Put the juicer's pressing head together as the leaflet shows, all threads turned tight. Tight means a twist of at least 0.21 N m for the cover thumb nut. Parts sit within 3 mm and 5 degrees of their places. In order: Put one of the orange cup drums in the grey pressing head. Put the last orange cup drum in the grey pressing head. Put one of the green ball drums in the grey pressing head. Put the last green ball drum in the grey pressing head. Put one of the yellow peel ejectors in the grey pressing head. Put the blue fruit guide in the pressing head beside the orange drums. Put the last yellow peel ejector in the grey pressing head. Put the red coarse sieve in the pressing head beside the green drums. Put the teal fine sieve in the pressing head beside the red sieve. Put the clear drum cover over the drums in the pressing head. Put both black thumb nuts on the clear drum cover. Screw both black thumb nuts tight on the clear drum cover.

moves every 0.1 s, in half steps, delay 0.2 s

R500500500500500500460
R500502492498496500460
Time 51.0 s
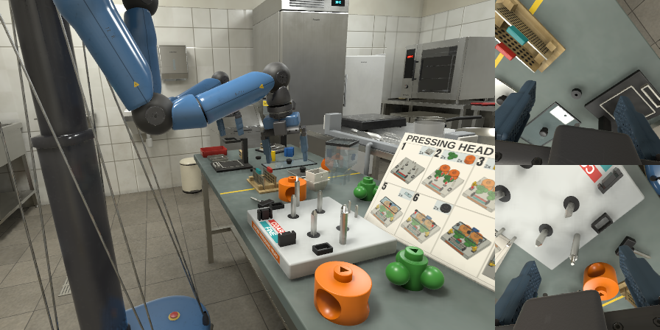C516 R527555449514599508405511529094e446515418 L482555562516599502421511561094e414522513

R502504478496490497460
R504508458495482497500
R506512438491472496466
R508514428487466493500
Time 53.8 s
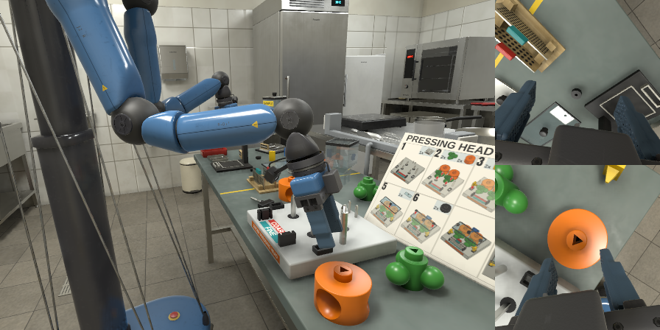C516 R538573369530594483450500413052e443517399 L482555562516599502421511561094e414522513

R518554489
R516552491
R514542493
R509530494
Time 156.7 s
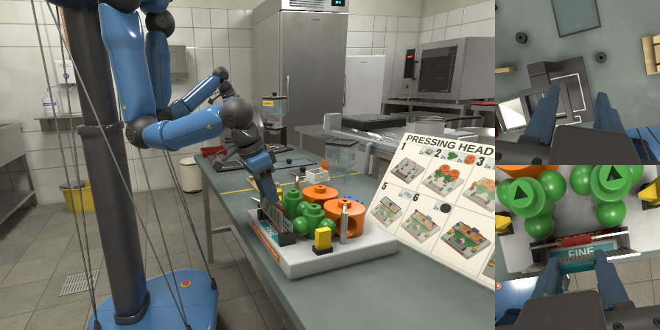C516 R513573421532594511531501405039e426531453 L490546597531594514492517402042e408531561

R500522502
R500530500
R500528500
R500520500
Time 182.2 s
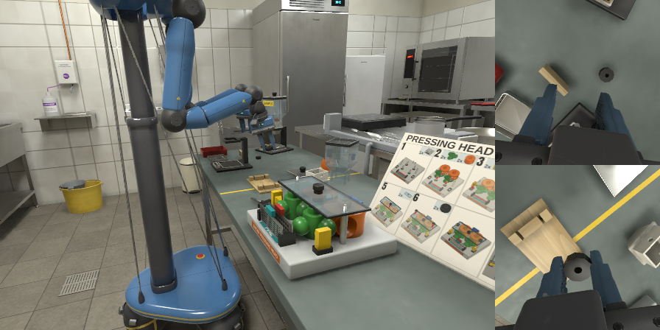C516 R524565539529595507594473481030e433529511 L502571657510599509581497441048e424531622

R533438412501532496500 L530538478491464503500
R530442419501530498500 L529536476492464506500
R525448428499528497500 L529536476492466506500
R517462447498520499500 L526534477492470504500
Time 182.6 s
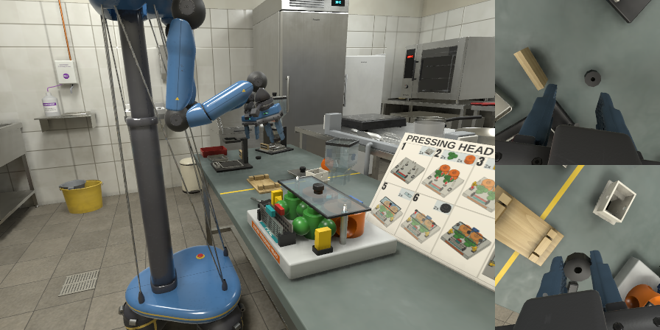C516 R530553522533594503587470461030e436530516 L507579653505600505592497462048e429531623

R511476466500512500500 L523528480494474504500
R506488483500506500500 L516520488497480503500
L511512493497486501500
R500498500
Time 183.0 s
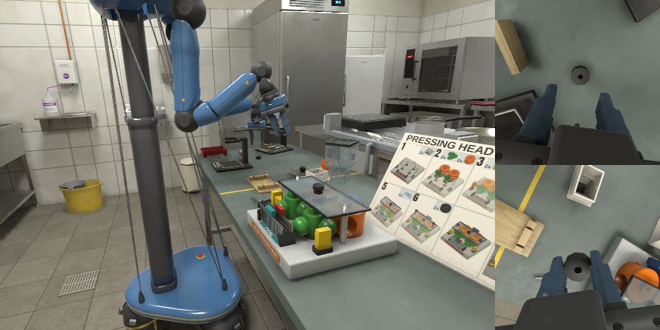C516 R533546512534594498581470449030e444531519 L513586648500600501599500484048e436530625

L501500498
hold
hold
L499514502
L499532502
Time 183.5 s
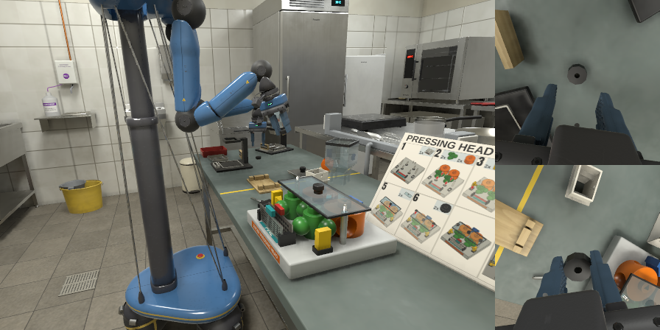C516 R533546512534594498581470449030e445531519 L514587647500600500599500487048e437530625

L499550502
L499560502
L499556502
L500544500
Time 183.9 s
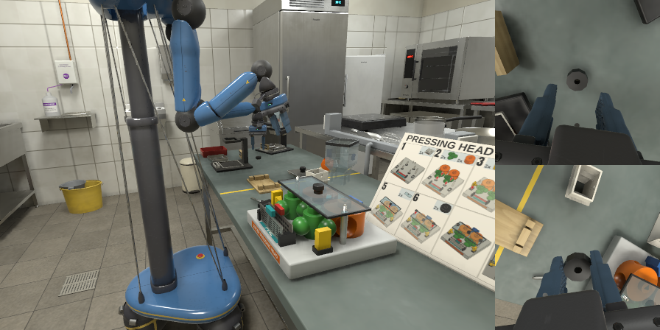C516 R533546512534594498581470449030e445531519 L514595648500600500599500487048e437530625

L500534500
L498524499
L498512499
hold
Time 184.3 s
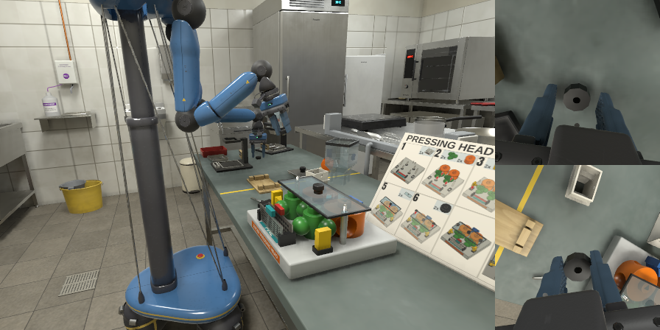C516 R533546512534594498581470449030e445531519 L514604648500600500599500487048e439530626

hold
L500498500500500500473
L500500500
hold
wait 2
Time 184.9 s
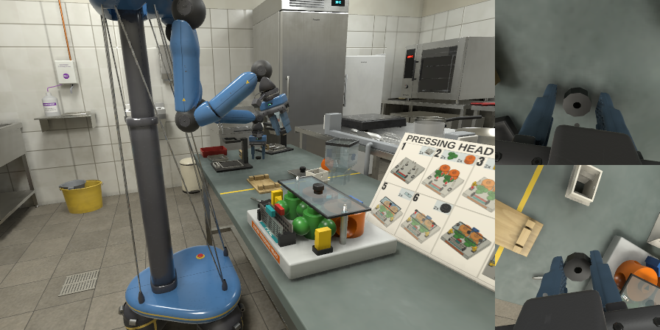C516 R533546512534594498581470449030e445531519 L514606648500600500599500487048e439530626

hold
hold
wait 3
L500482500
L504464495500498500500
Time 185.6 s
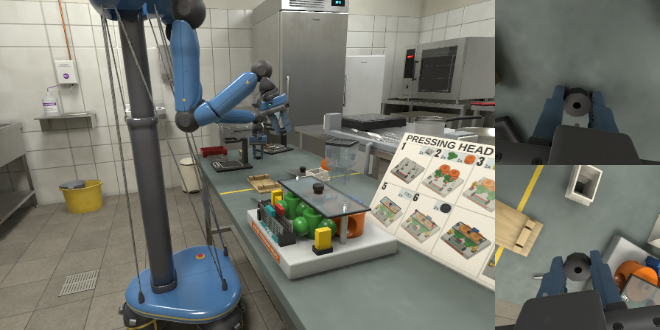C516 R533546512534594498581470449030e445531519 L514606648500600500599500487031e439530626

L514456475500490494500
L525454454498480487500
L532458441497474484500
L535462436495472482500
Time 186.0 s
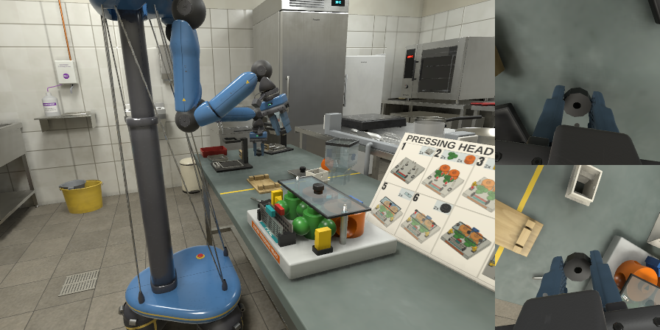C516 R533546512534594498581470449030e445531519 L516598644504600500600496493031e436530624

L536464434493470481500
L538464434493470481500
L537464436493472481500
L535464438491472482500
